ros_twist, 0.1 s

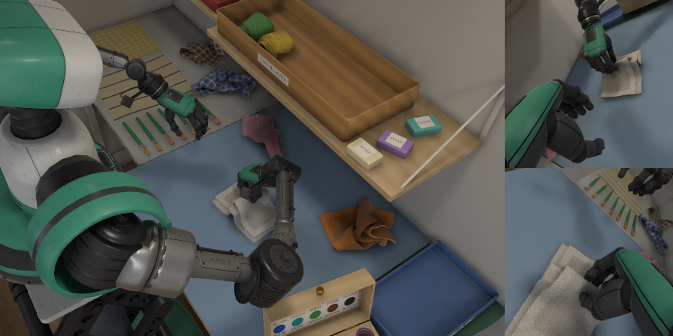R 439 18 55, 0 -1 -100, -9 100 -1, 7, tips 15 39 123, 21 60 125, 4 62 125, -13 57 122, -27 59 109. L 379 239 151, 10 -14 -99, -59 79 -17, 46, tips 15 -16 124, 21 -77 125, 3 -78 125, -12 -78 122, -28 -80 110. Base. Camera -26 -653 1092, 38 55 -75, 83 -56 1

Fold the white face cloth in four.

right_twist: {linear: {x: -0.019, y: -0.008, z: 0.080}, angular: {x: 0.00, y: -0.01, z: -0.18}}
right_gripper: {position: 0.000}
right_thumb: {thumb_x: 0.000, thumb_y: 0.000, thumb_z: 0.000}
right_index: {index_x: 0.000, index_y: 0.000, index_z: 0.000}
right_middle: {middle_x: 0.000, middle_y: 0.000, middle_z: 0.000}
right_ring: {ring_x: 0.000, ring_y: 0.000, ring_z: 0.000}
right_little: {little_x: 0.000, little_y: 0.000, little_z: 0.000}
left_twist: {linear: {x: 0.000, y: 0.000, z: 0.000}, angular: {x: 0.00, y: 0.00, z: 0.00}}
left_gripper: {position: 0.046}
left_thumb: {thumb_x: 0.000, thumb_y: 0.000, thumb_z: 0.000}
left_index: {index_x: 0.000, index_y: 0.000, index_z: 0.000}
left_middle: {middle_x: 0.000, middle_y: 0.000, middle_z: 0.000}
left_ring: {ring_x: 0.000, ring_y: 0.000, ring_z: 0.000}
left_little: {little_x: 0.000, little_y: 0.000, little_z: 0.000}
cmd_vel: {linear: {x: 0.000, y: 0.000}, angular: {z: 0.00}}
